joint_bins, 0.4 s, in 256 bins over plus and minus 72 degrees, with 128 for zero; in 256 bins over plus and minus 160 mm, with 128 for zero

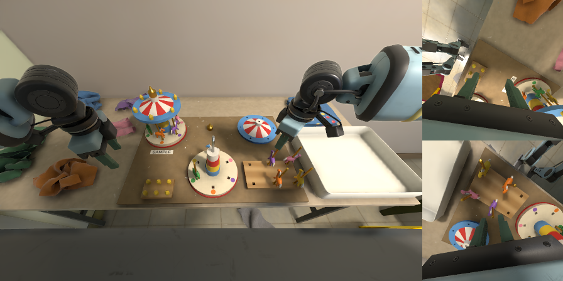R joints 134 48 -113 113 -80 78 15, 457 -231 169, 0 0 -100, -72 70 1, 24. L joints 115 64 -86 126 94 -94 -12, 399 283 185, -1 -1 -100, 96 29 -1, 58. Torso joints 431. Base. Head 0 51. Camera 176 0 535, 62 0 -78, 0 -100 0

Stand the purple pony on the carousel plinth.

123 128 126 129 122 124 130 56 128 128 128 128 128 128 128 134 128 128 128 128 128 128
